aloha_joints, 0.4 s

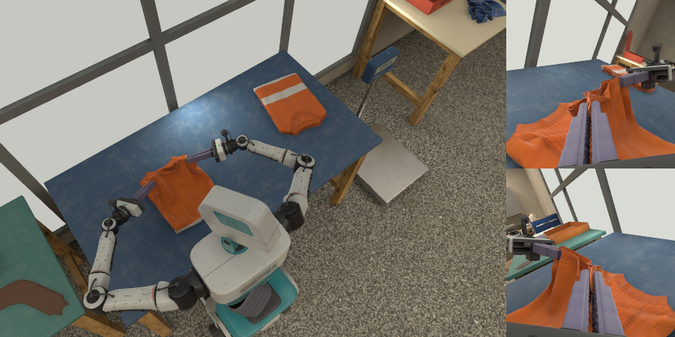R joints 56 53 -62 90 -35 38 -50, 577 -97 141, 35 92 -17, 80 -39 -46, 5. L joints 68 58 -80 93 -17 32 -63, 571 102 136, 38 -91 -17, -79 -41 46, 4. Torso joints 271. Base. Camera -302 250 1684, 38 -31 -87, -60 -80 3
[1.179, 1.004, -1.400, 1.620, -0.291, 0.556, -1.098, 0.03, 0.979, 0.923, -1.079, 1.568, -0.613, 0.667, -0.867, 0.04, 0.271, 0.000, 0.000, 0.000]

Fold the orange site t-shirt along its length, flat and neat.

[1.359, 0.997, -1.598, 1.679, -0.389, 0.390, -0.802, 0.00, 1.140, 0.946, -1.276, 1.639, -0.757, 0.501, -0.530, 0.05, 0.271, 0.000, 0.000, 0.000]
